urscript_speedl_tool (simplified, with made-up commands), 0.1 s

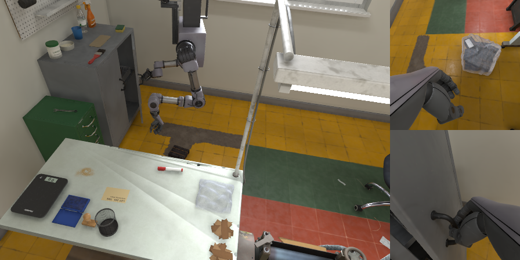R -419 1322 2081, -73 68 -5, -7 0 100, 0, tips 16 42 122, 21 53 125, 5 61 125, -11 52 122, -29 51 110. L -235 1308 1372, -47 79 -39, -74 -59 -31, 25, tips 15 -27 124, 22 -67 125, 5 -66 125, -13 -67 122, -32 -68 109. Base. Camera 1890, 3 68 73, 100 -5 0

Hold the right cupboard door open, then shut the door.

right: speedl(in_tool([0.133, -0.039, 0.150, -0.46, 0.00, 0.40]), a=5)
right: rq_move(255)
right: set_thumb([0.000, 0.000, 0.000])
right: set_index([0.000, 0.000, 0.000])
right: set_middle([0.000, 0.000, 0.000])
right: set_ring([0.000, 0.000, 0.000])
right: set_little([0.000, 0.000, 0.000])
left: speedl(in_tool([0.000, 0.000, 0.000, 0.00, 0.00, 0.00]), a=5)
left: rq_move(189)
left: set_thumb([0.000, 0.000, 0.000])
left: set_index([0.000, 0.000, 0.000])
left: set_middle([0.000, 0.000, 0.000])
left: set_ring([0.000, 0.000, 0.000])
left: set_little([0.000, 0.000, 0.000])
set_base([0.000, 0.000, 0.00])
